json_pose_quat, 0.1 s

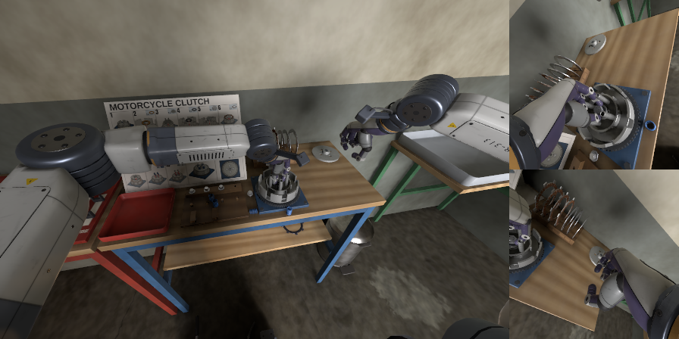R 510 -371 993, 0 0 -100, 100 0 0, 15, tips 17 26 106, 18 68 108, 6 43 74, -9 40 66, -21 39 59. L 536 -165 903, 0 0 -100, -73 68 0, 2, tips 9 -34 126, 28 -58 125, 7 -44 70, -10 -41 61, -22 -41 56. Base. Camera 133 -14 1307, 74 -13 -65, -18 -98 0
{"right": {"position": [0.510, -0.371, 0.993], "rotation": [0.001, 0.706, 0.708, 0.000], "gripper": 0.015, "thumb": [0.017, 0.026, 0.106], "index": [0.018, 0.068, 0.108], "middle": [0.006, 0.043, 0.074], "ring": [-0.009, 0.040, 0.066], "little": [-0.021, 0.039, 0.059]}, "left": {"position": [0.536, -0.165, 0.903], "rotation": [0.001, 0.400, -0.917, -0.002], "gripper": 0.002, "thumb": [0.009, -0.034, 0.126], "index": [0.028, -0.058, 0.125], "middle": [0.007, -0.044, 0.070], "ring": [-0.010, -0.041, 0.061], "little": [-0.022, -0.041, 0.056]}, "base": [0.000, 0.000, 0.000]}

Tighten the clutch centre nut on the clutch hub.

{"right": {"position": [0.510, -0.372, 0.993], "thumb": [0.017, 0.025, 0.107], "ring": [-0.010, 0.040, 0.065]}, "left": {"position": [0.534, -0.167, 0.902], "rotation": [0.000, 0.394, -0.919, -0.001], "gripper": 0.012, "thumb": [0.014, -0.027, 0.124], "index": [0.018, -0.065, 0.125], "middle": [0.007, -0.045, 0.069], "ring": [-0.010, -0.042, 0.061], "little": [-0.021, -0.041, 0.055]}}
